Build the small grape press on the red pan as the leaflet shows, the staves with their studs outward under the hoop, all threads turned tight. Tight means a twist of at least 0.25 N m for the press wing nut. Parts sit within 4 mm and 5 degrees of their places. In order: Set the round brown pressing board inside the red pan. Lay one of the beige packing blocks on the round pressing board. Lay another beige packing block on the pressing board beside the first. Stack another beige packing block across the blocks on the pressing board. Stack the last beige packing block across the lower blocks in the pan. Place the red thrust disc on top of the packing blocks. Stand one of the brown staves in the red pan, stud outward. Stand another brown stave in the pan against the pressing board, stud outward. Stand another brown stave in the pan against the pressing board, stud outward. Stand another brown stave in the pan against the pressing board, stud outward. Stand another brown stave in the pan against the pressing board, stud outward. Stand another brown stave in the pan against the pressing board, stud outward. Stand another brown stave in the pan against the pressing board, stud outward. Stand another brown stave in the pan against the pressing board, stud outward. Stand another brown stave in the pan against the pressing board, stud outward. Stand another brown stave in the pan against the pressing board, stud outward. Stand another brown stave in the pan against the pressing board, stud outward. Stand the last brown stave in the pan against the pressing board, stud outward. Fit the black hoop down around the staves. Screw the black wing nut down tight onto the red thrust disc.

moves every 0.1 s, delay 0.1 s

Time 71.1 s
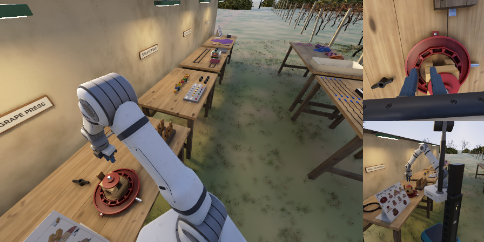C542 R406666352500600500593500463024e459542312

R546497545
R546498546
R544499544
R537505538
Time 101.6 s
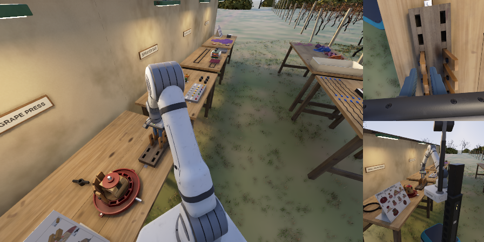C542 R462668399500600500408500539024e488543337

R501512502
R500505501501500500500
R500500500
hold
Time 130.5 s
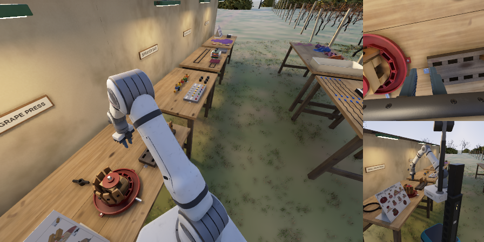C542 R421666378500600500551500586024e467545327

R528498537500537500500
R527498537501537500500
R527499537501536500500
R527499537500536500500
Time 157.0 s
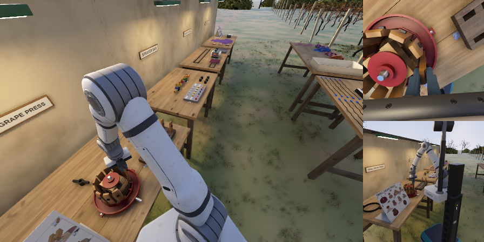C542 R423672340501600500579499561011e466536309

R501517500
R500515500
R500509500
R500503500500500500500
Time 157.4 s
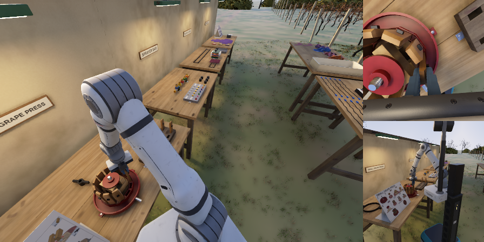C542 R423678340501600500579499561011e462539312

hold
hold
R500501500500500500510
R500501500500500500508
hold
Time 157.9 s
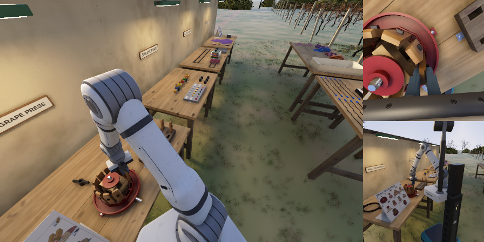C542 R423678340501600500579499562012e462540312

hold
hold
hold
R500500500
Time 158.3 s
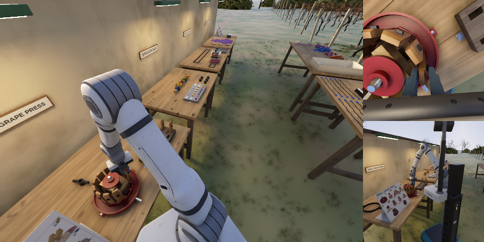C542 R423679340501600500579499562019e462540312

hold
hold
hold
R500491500
R501482501
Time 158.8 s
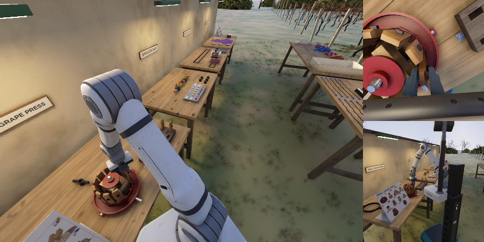C542 R423679340501600500579499562019e462540312

R504472506500502500500
R509469513500504500505
R516476528500508500500
R523488541500512500500
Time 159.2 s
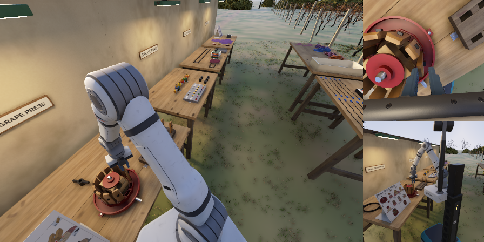C542 R424669343501600500580499559019e468535309

R528496551500515500500
R530499554500516500500
R531499554500516500500
R531499555500517500500
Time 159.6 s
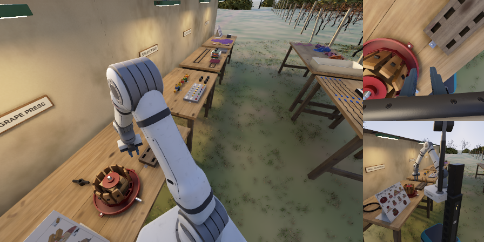C542 R437666364500600499592500540024e477536320

R531499556500517500500
R531499555500516500500
R531499554501516499500
R531499554501516499500
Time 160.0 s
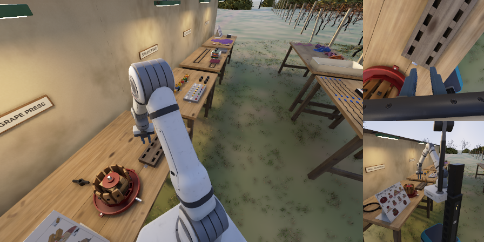C542 R448665384500600499598501520024e481539329

R531499554501516500500
R531499555501517500500
R530499555501517500500
R530499554500516500500
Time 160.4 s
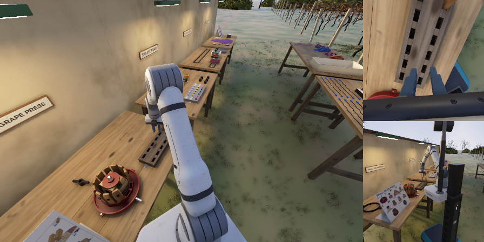C542 R460665407500600500600500497024e487546340

R530499554500516500500
R530500553501516500500
R526506545501514500500
R520513534501510500500
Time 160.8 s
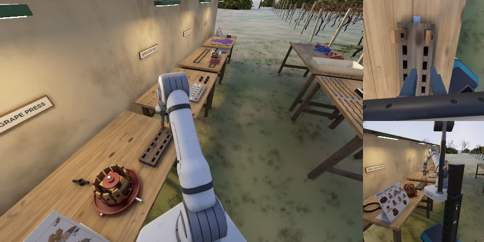C542 R473665429500600499596500474024e494557352

R511518520501506500500
R505518510
R501512503
hold
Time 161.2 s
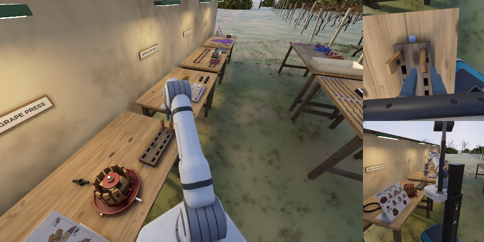C542 R478671439500600500593500464024e496567359

R500500499500500500500
hold
R500501500
R499508500500501499500
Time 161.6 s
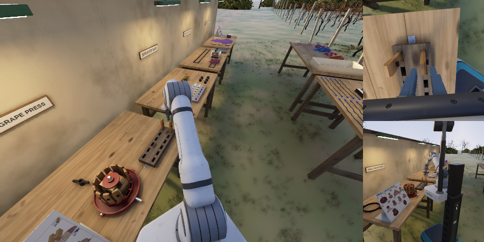C542 R479673439500600500593500464024e496568360

R499516499
R499519499500501499500
R501518499
R501511499
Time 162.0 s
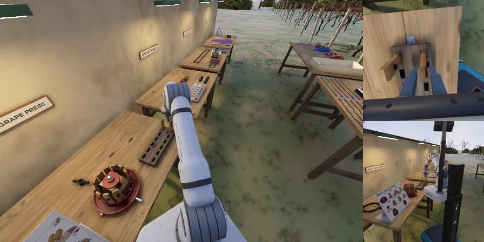C542 R478678439501600500593499463024e495571361

hold
R500500500
R500500500500500500476
R500500500
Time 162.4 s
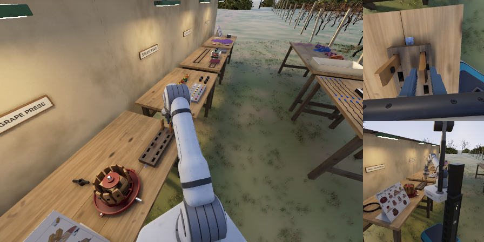C542 R478681439501600500593499463024e495572362

hold
hold
hold
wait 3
R500491500
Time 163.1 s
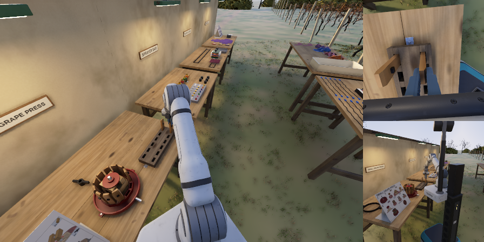C542 R478681439501600500593499463011e495572362

R500481499
R499466497
R497457492500499500500
R491460480500497500500
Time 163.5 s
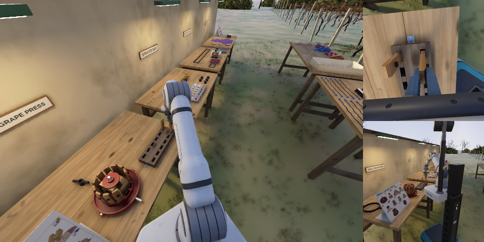C542 R478669438501600500593499463011e496565358

R484471467499495500500
R478480455499494500500
R475484449500493500500
R474485445500493500500
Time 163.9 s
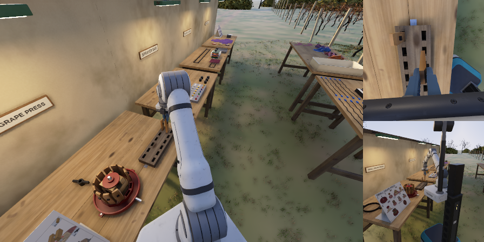C542 R471660424501600500595499469011e494554349

R474485445499493500500
R474486445499492500500
R474486446499492500500
R474485445499492500500
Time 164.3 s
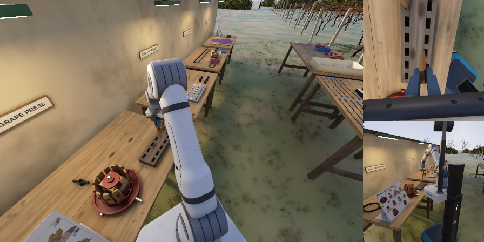C542 R460654401501600500598499480011e490540334

R474485445499493500500
R474486445500493501500
R473486446500493501500
R473485445499492500500
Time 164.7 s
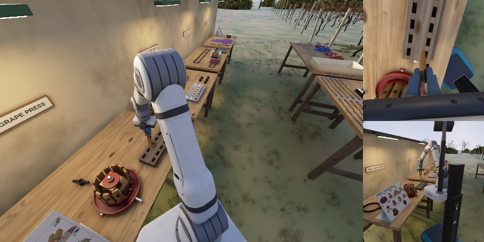C542 R450648379501600501600500491011e488531319

R473485445499492500500
R474486446499492500500
R474486446499493500500
R473486445499493500500
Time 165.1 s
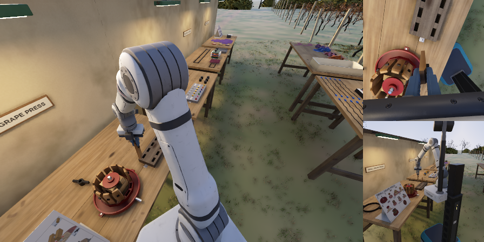C542 R439642357501600500600499502011e487525305

R473486446499493500500
R477491453500493501500
R482499462500494501500
R487508476
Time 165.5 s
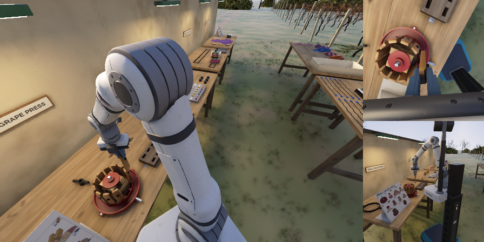C542 R429638336501600501599499512011e488522294

R492514488499498500500
R497511496
hold
hold
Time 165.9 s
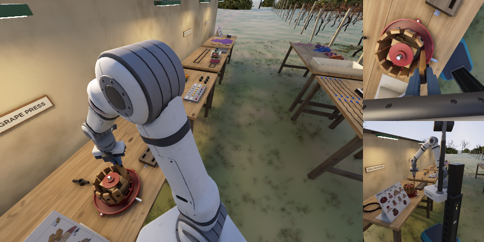C542 R427642331501600500599499514011e486522292

hold
hold
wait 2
R499499500
hold
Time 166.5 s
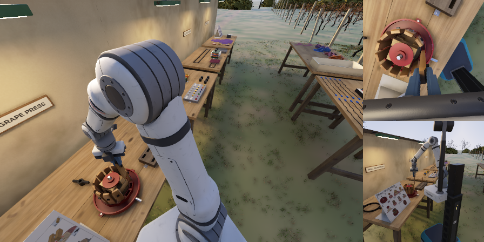C542 R426642331500600500599500514011e485522293

hold
hold
R501509500
R501520500
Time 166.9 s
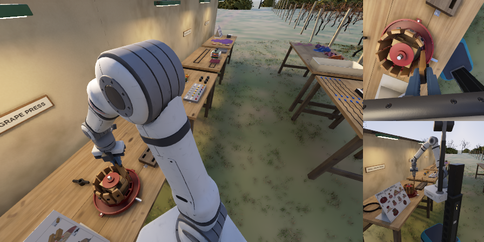C542 R426642331501600500599499514011e485522293

R501536500
R501546500
R501552500
R500549500
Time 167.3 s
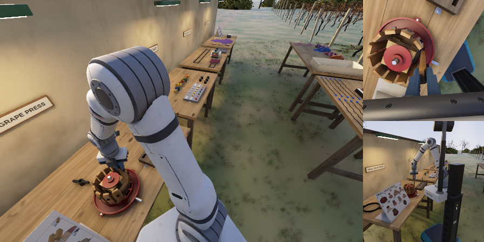C542 R427655331501600500599499514011e478526298

R501537499
R501524499
R500517500
R500517500
